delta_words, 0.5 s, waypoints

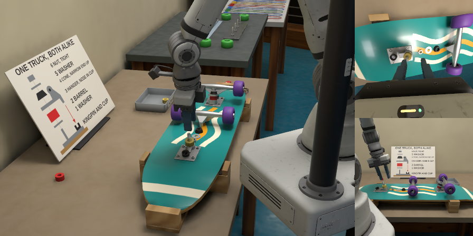R 20 512 1062, 5 98 21, 27 -22 94, 34. Base. Camera 1489, -1 43 90, 100 3 0

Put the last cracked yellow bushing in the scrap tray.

R left 5 down 11 near 19 tipaway 2 B500500500
